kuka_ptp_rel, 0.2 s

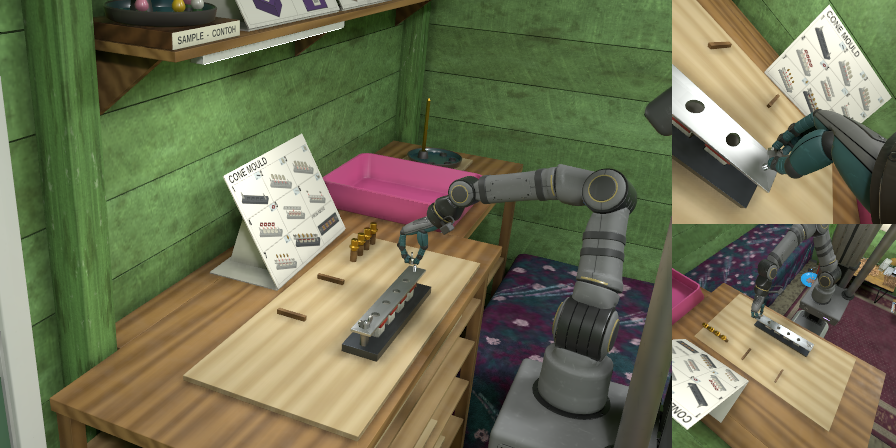R joints 98 32 80 106 -27 34 -10, 479 -195 104, 0 0 -100, 100 -3 0, 10, tips 12 26 105, 18 48 106, 3 49 105. Torso joints 424. Base. Camera 0 1325 854, 38 -84 -39, -90 -43 5

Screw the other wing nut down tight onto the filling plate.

PTP_REL {A1 0.56, A2 -0.69, A3 0.20, A4 0.38, A5 0.17, A6 -0.20, A7 0.00}
GRIP(0.0)
